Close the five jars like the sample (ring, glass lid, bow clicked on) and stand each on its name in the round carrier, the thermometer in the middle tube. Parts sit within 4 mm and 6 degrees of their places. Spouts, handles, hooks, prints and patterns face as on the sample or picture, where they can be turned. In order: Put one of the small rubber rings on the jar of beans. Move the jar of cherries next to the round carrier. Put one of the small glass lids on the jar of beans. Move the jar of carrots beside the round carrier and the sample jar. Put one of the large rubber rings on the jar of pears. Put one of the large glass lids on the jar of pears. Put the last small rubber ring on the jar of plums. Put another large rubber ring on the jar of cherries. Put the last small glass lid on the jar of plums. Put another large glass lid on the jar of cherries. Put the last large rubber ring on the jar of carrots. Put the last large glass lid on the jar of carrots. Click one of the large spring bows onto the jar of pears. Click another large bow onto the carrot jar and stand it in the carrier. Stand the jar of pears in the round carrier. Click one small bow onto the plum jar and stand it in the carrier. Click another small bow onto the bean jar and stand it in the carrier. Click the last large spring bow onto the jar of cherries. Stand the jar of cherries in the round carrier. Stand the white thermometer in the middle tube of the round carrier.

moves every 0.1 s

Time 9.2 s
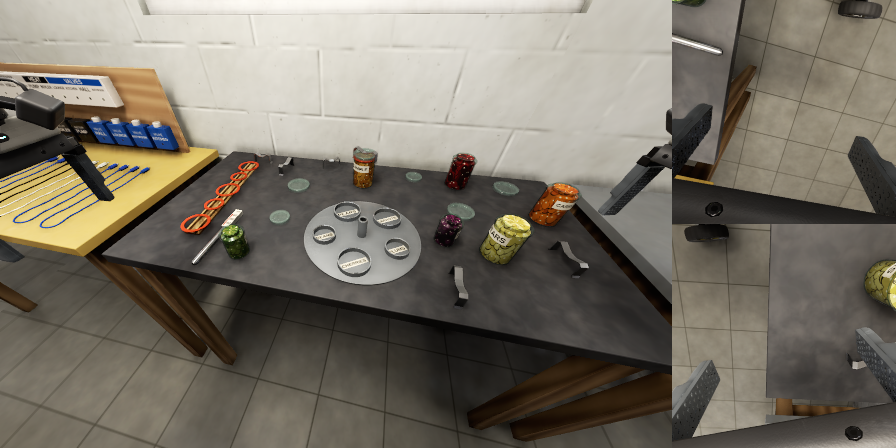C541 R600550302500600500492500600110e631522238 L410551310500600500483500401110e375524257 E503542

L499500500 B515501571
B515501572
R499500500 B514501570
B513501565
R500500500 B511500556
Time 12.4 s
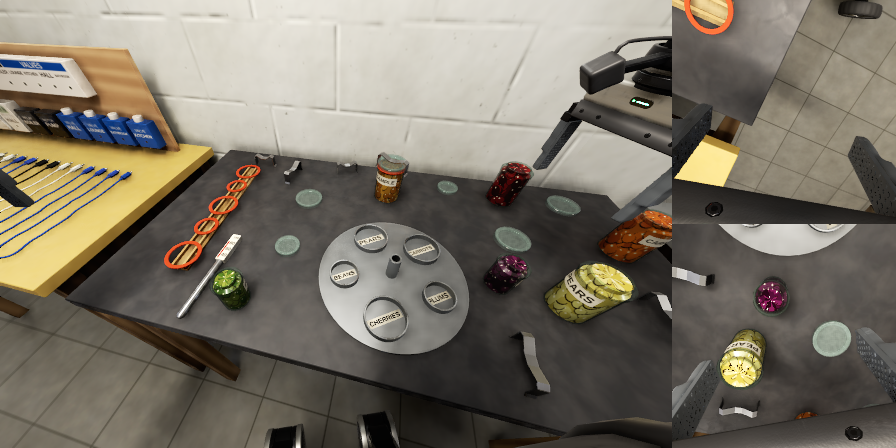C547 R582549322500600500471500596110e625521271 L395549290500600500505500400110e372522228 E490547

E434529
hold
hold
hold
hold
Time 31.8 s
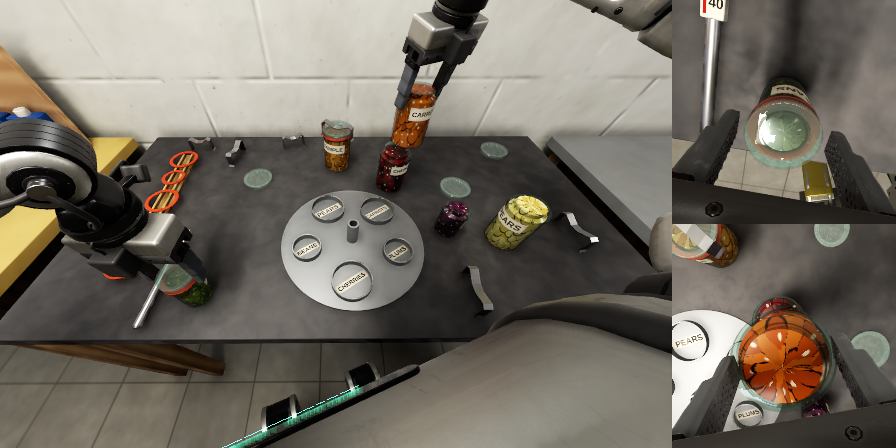C551 R538550368491598518588500548074e597513313 L438585294499600500600501497070e382523249 E480552

R445493499e465489520
R445494499500498501500e462490519
R445495499500498501500e459490517
R445495498500498500500
R446502498500498500500
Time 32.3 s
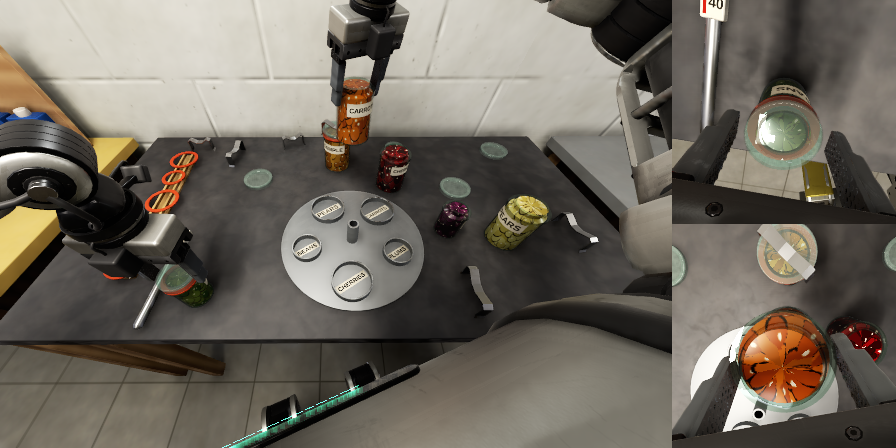C551 R507548367490598517586500552074e575508323 L438586294499600500600501497070e382523249 E480552

R450512499501498500500
R459527499501498500500
R467539499
R473546499500499501500
R476545500
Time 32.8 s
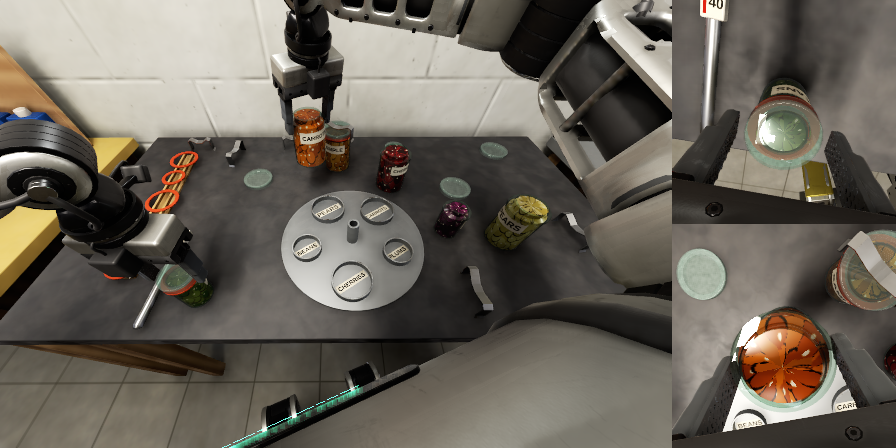C551 R486564367489598518584500554074e558514328 L438586294499600500600501497070e382523249 E480552

R482537500500499500500
R487526499
R494512499
hold
hold
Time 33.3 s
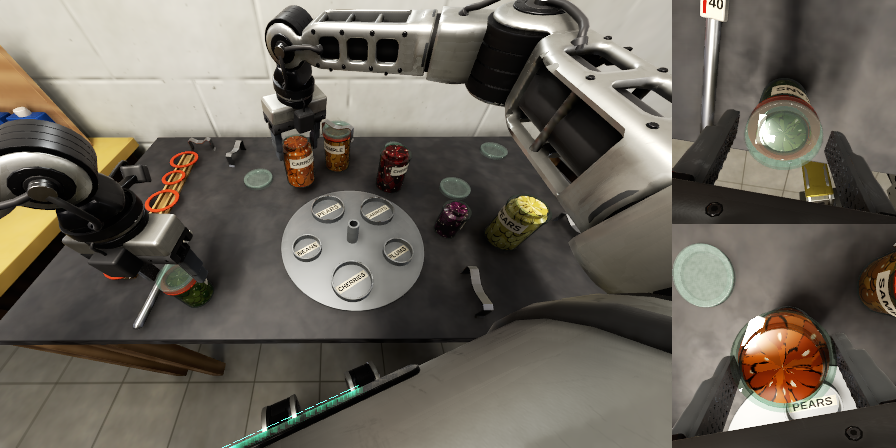C551 R479577366489598517584500555074e552520329 L438586294499600500600501497070e382523249 E480552

hold
R500498500
R500501500 L498495500501499500500
R500507501 L495486502502499500500
R500511501 L485481506505499500500
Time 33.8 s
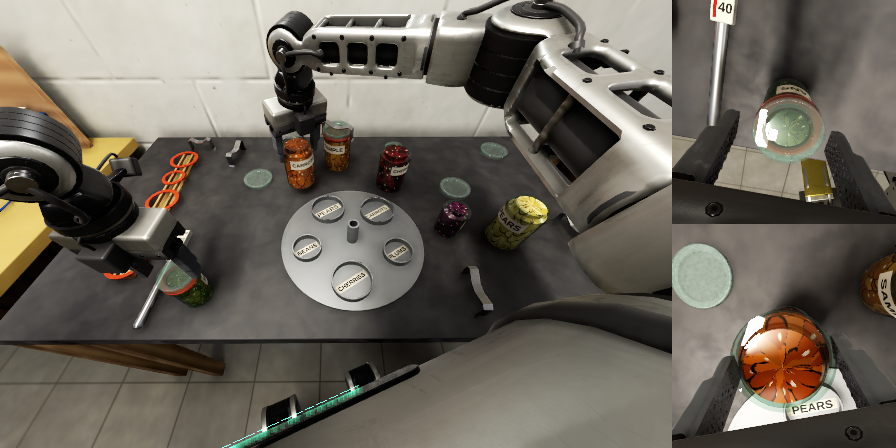C551 R479579367489598517584500555074e552521329 L436582294500600502600501498070e381522248 E480552

R500511500 L471483511509498500500e489493472
R500509499 L460490514512498500520e488498465
R500507499 L456498516513498500500e488504462
R500505500 L456506516513497500500
R500502500 L458514515512497500500
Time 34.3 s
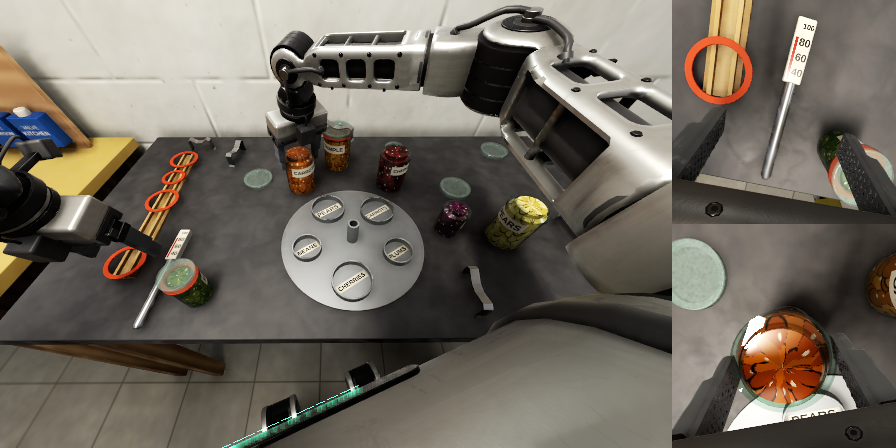C551 R479584367489598517584500555074e552523329 L414580302499597524600500503090e375522230 E480552

R500500500500500500515 L460520515512497500500
R500500499 L462523514511498501500
L469521511510498501500
L477517508507498501500
L486510505504499500500
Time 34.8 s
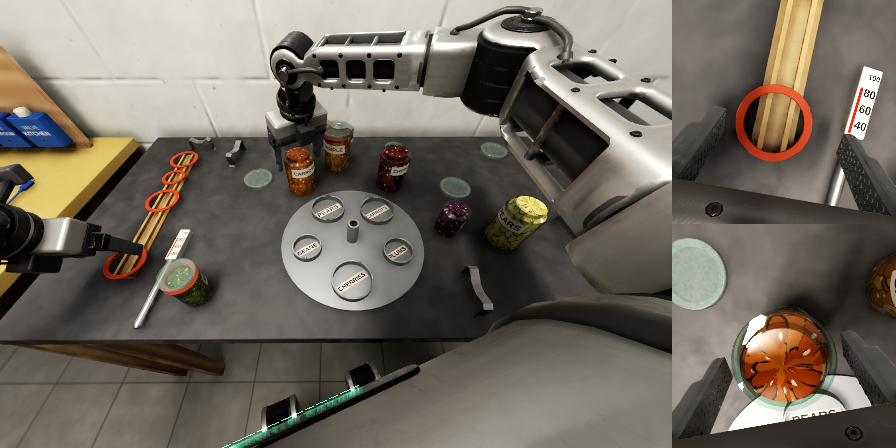C551 R479584367489598517584500555089e552523329 L398590308497592539600500506090e374528220 E480552

L494504502502500500500
hold
R500500500
hold
R500495500 L501506500
R500486500 L501517501
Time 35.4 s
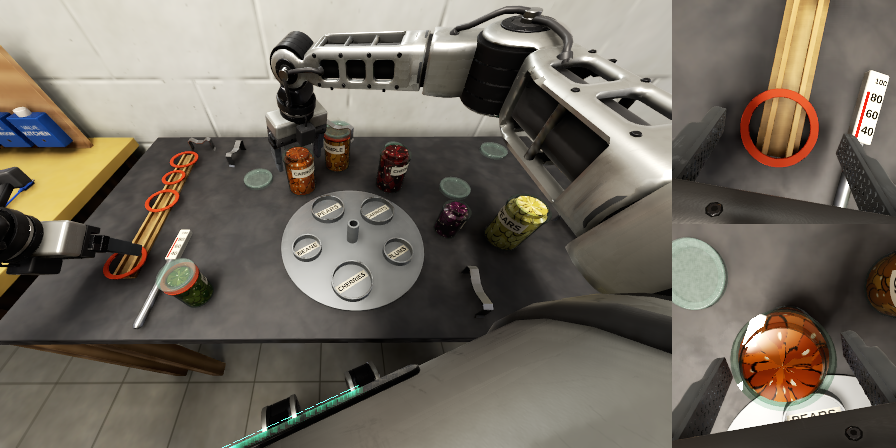C551 R479583367489598517584500555089e552523329 L397592309497591541600500506090e374529220 E480552

R500476500 L501523500
R500468500 L501523500
R500467500e499482498 L501517500
R500474500e499485498 L500508500
R500485500e498491499
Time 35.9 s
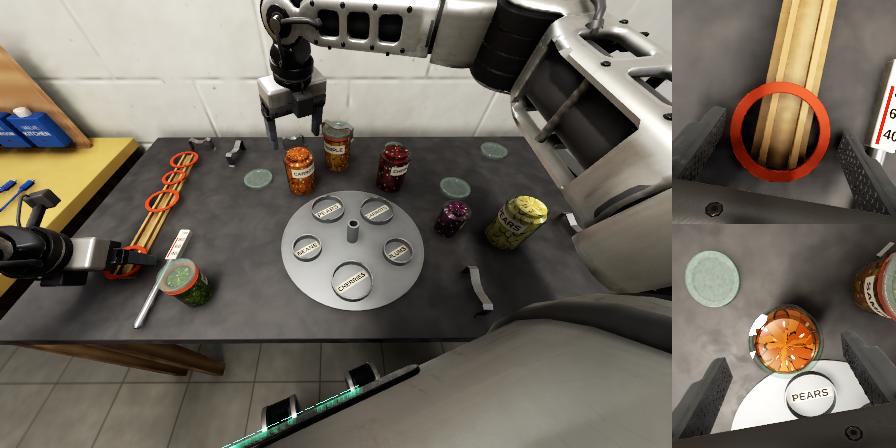C551 R479568367489598517584500555089e552516329 L397602309497591541600500506090e374531222 E480552

R500494500
hold
R500500500
L500500500500499500460
L500500500500499500460
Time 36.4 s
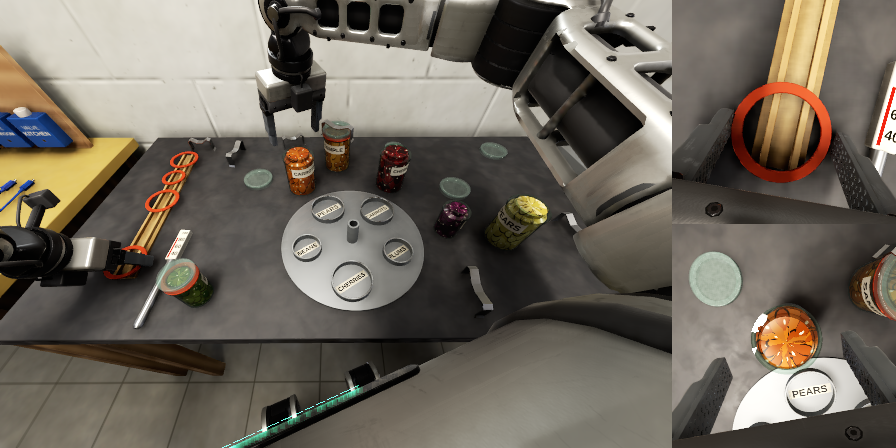C551 R479567367489598517584500555089e552515328 L397602309497591541600500507079e374531222 E480552

L500500500500500500460
L500500500500501500490
L500500500500500500492
hold
hold
hold
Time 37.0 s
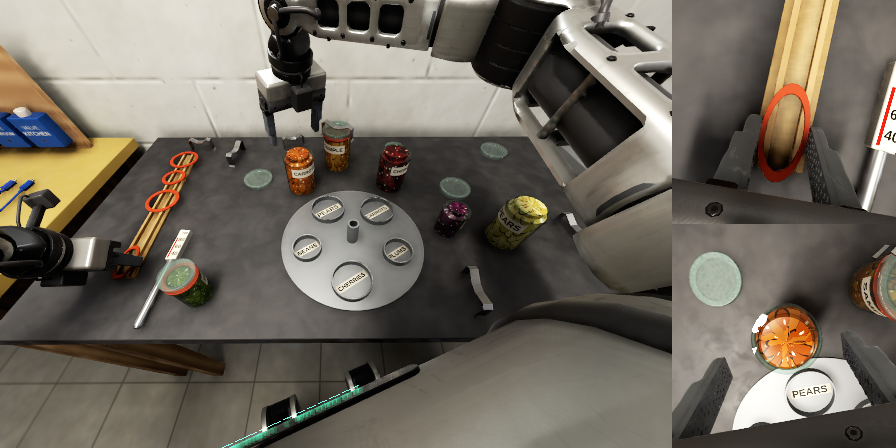C551 R479567367489598517584500555089e552515328 L397602309497591541600500507036e374532222 E480552

hold
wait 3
L500487500
L500473500
L500459500
Re500500500 L501451500e500485495
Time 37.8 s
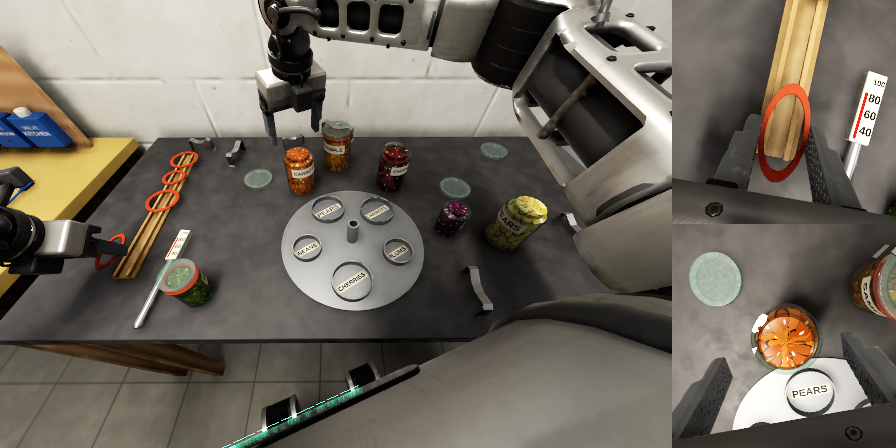C551 R479567367489598517584500555089e552515328 L397588309497591541600500507036e374529220 E480552

L500448500e500484496
L500449500e501486500
L500459500
L500471500
L500486500
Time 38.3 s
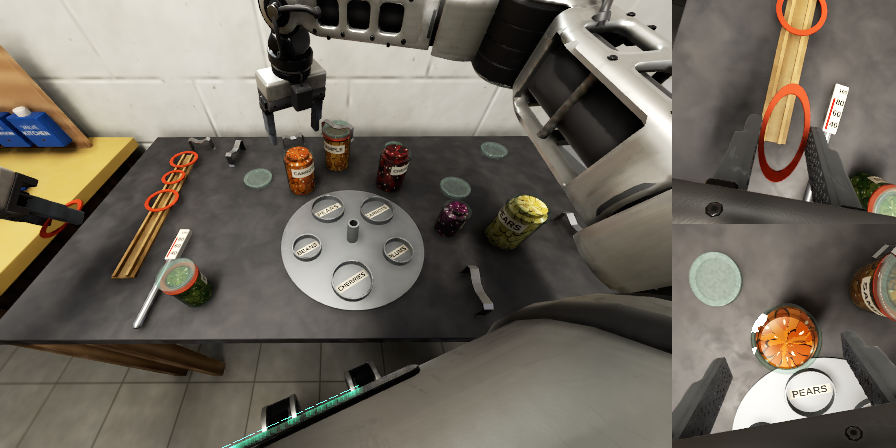C551 R479567367489598517584500555089e552515328 L397566309497591541600500507036e374522219 E480552

hold
L500500501
hold
L500500500
B500500494
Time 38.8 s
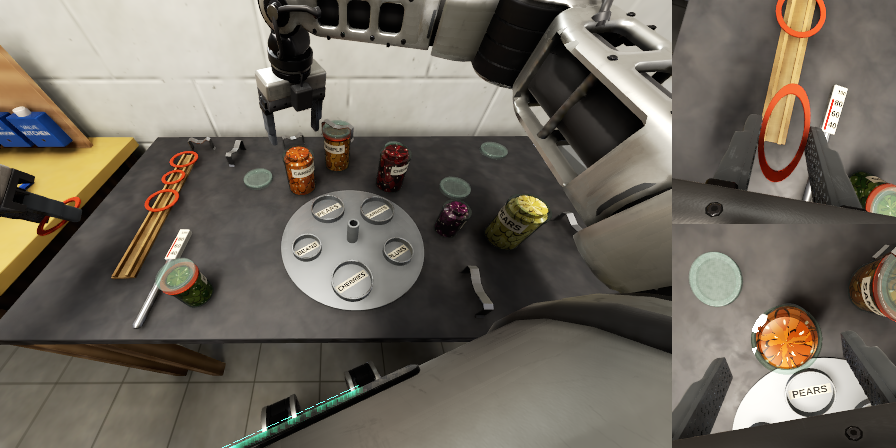C551 R479567367489598517584500555089e552515328 L397566309497591541600500507036e374522219 E480552

B500500482
B500500469
R502500501 L501500501 B500500458
L501500501 B500500448
B500500439
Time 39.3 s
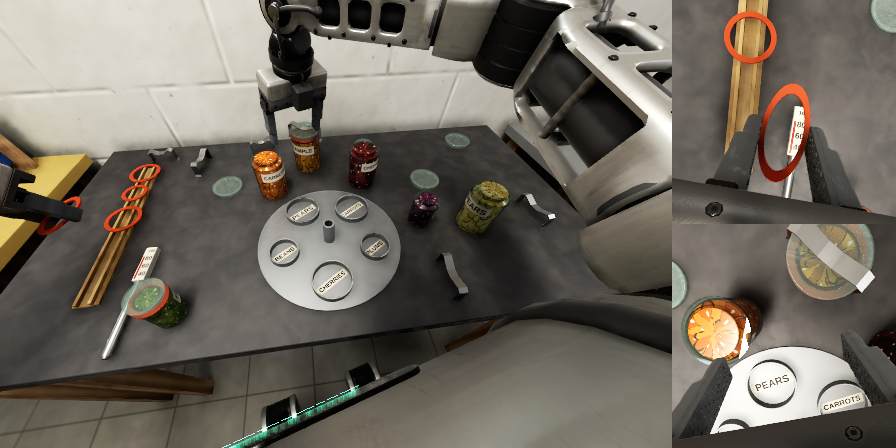C551 R480567367489598517584500555089e550515329 L397566309497591541600500507036e374522216 E480552

R501500500 L501500500500501500500 B500500432
B500500427
B500500424
L500500501 B500500424
B500500425
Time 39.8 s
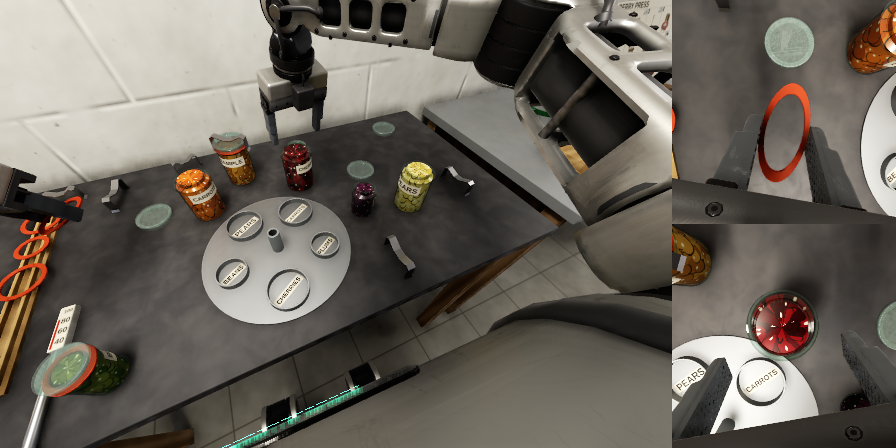C551 R480567367489598517584500555089e552515328 L397566309498591541600500506036e374522219 E480552

L500500500 B500500429
B500500434
B500500442
B500500451
R499500500 B500500462
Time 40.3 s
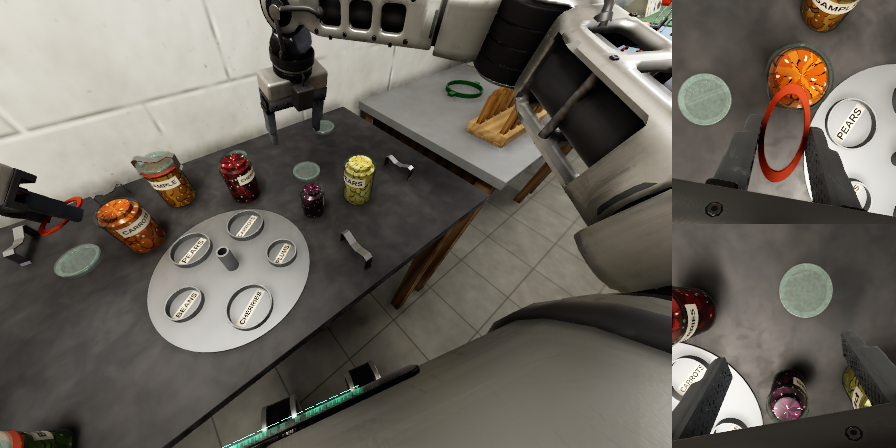C551 R480567367488598517584500555089e551515329 L397566309497591540600500506036e374522217 E480552

L499500499 B500500473
R499500499 B500500486
R498500499 L499500498500499500500
hold
hold
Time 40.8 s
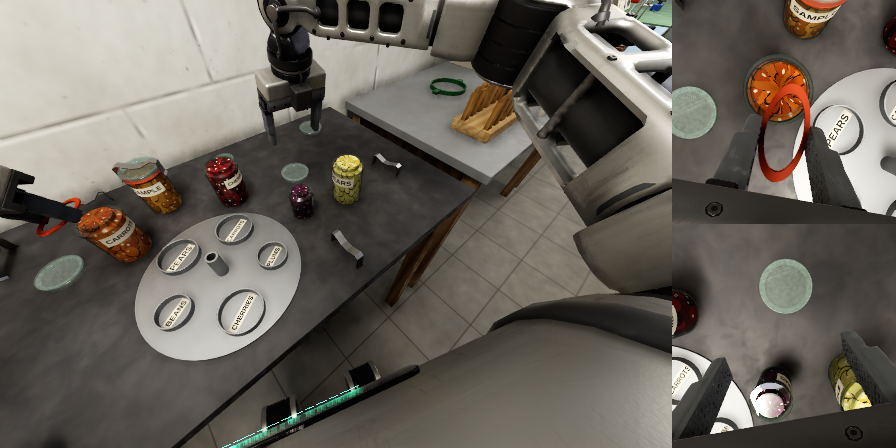C551 R479567367489598517584500555089e552515328 L397566309497591541600500507036e374522219 E480552

hold
hold
R511500498499500500500 L512501505500501500500
R524500495499500499500 L526501511500502500500
R537500493498500499500 L540501518500503500500
R545500491497500498500 L547502521500504500500
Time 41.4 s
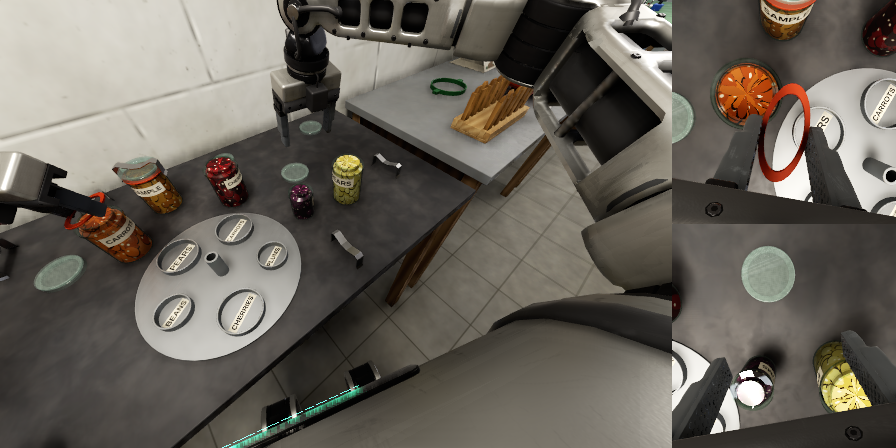C551 R489567365490598516584500555089e561515328 L407566313498591541600500504036e375521227 E480552

R549500490497500498500 L550502523500504500500
R550500490497500498500 L551502523500504500500e513492544
R550500490497500498500 L551502523500504500500e518493546
R550501490496500498500 L551502523501505500500e521493544
R550501491496500498500 L551502522501505500500
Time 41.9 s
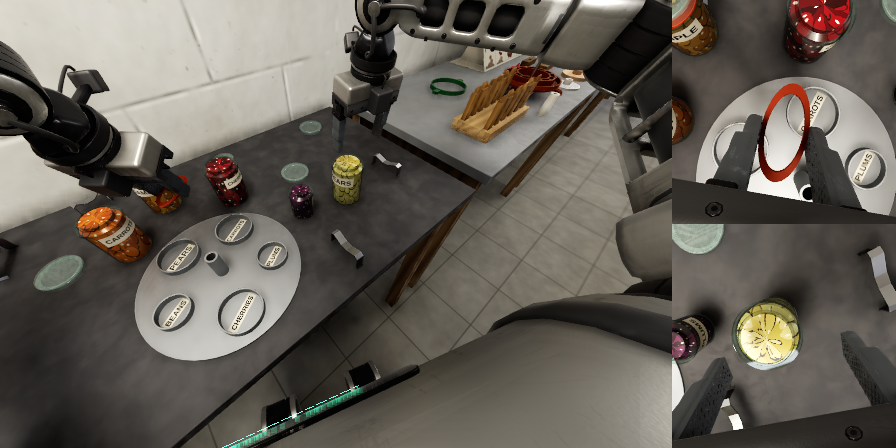C551 R513566360492599511584500555089e584516322 L432568324501592540600500497036e383518252 E480552

R550500491497500497500 L551502522500504500500
R549500490497500497500 L551502523500504499500
R549500490497500498500 L551502523500504499500
R550500490497500498500 L551502522500504500500
R550500490497500498500 L551502522501504500500
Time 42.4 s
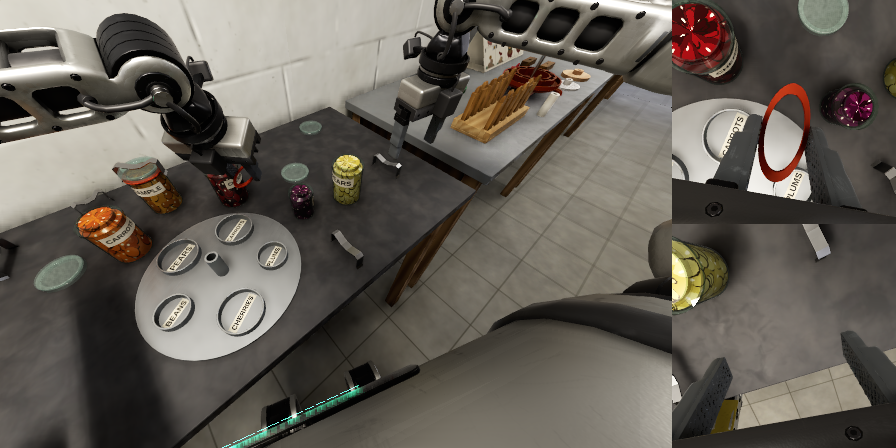C551 R543567354497600505584500555089e603519310 L463569338504592540599500489036e402517274 E480552

R549500490496500498500 L551502523501505500500
R546500491497500498500 L550502523501505500500
R537500493498500498500 L551502523500504500500
R526500495498500498500 L551502522500504499500
R513500498 L550502522501504499500
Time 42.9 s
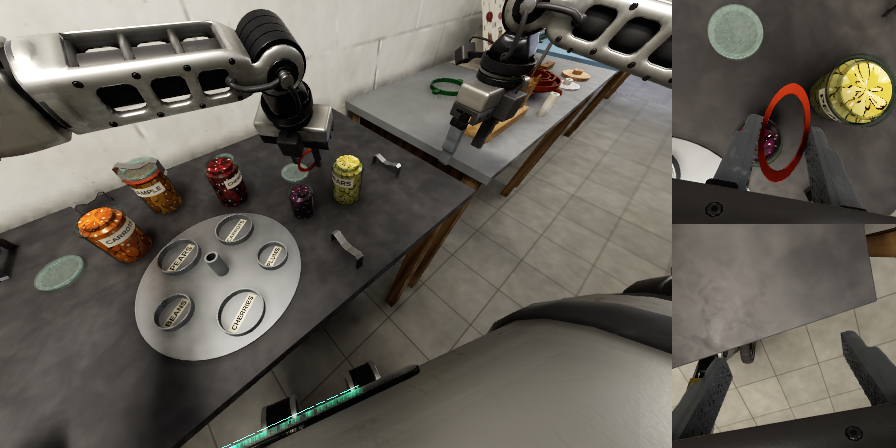C551 R563567350499600501584500555089e613522298 L488570349507592539598500481036e427519288 E480552

L547503522501504500500
R500500500 L539504518501504500500
L528505512
L513503507
hold
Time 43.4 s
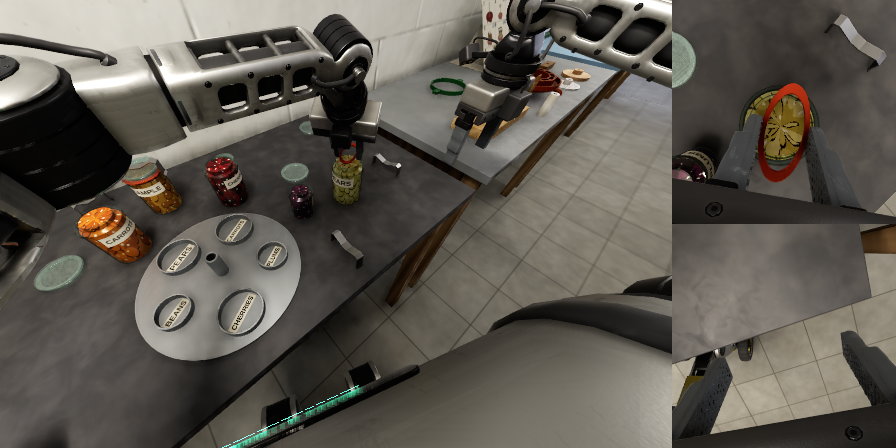C551 R565567350500600500584500555089e614523298 L509572358510591539597500476036e447522291 E480552

hold
hold
L500500500
hold
L500503500500501500500
L500509501
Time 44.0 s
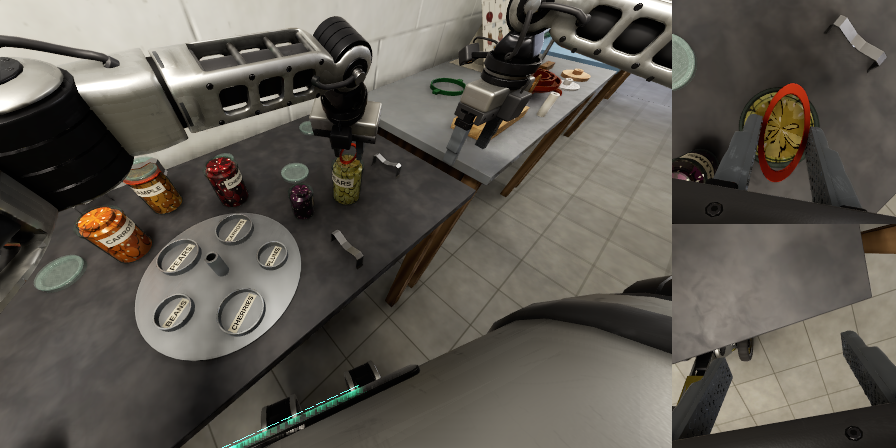C551 R565567350500600500584500555089e614523298 L508573358510591540597500475036e447522291 E480552

L500511501499500500540
L501506501499500500540
L500501500500500500538
hold
hold
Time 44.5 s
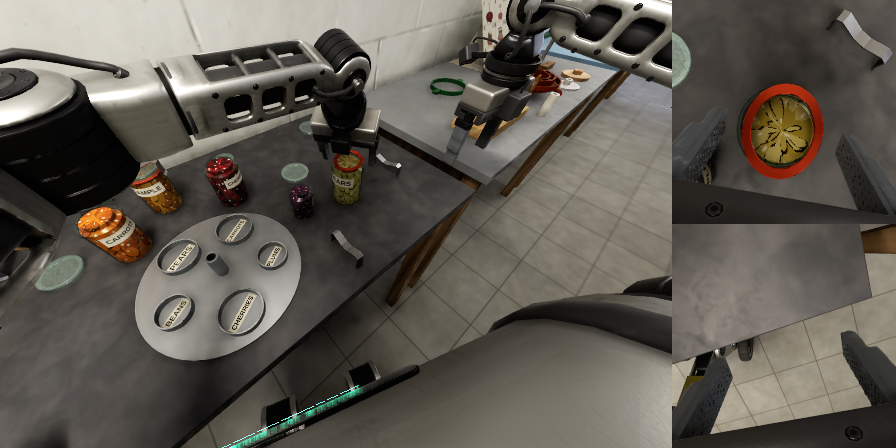C551 R565567350500600500584500555089e614523298 L508576358510592539597500475088e447524291 E480552

hold
hold
hold
hold
hold
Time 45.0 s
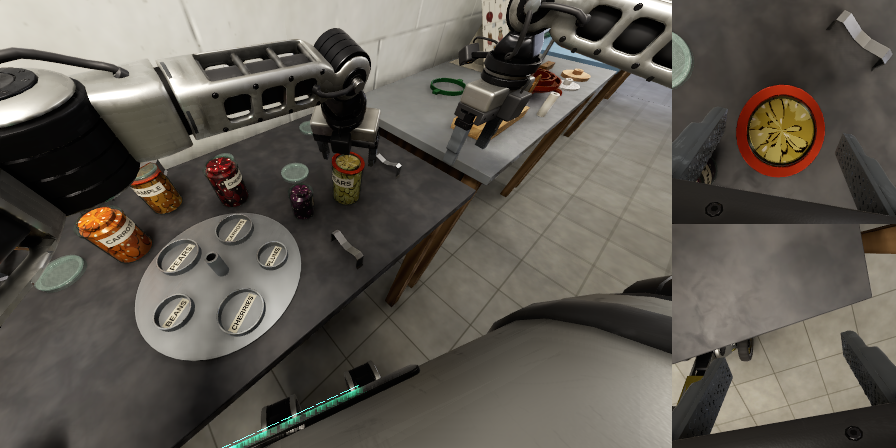C551 R565567350500600500584500555089e614523298 L508576358510592539597500475088e447524291 E480552

hold
L500497500
L500495500
L501494500
L501494500
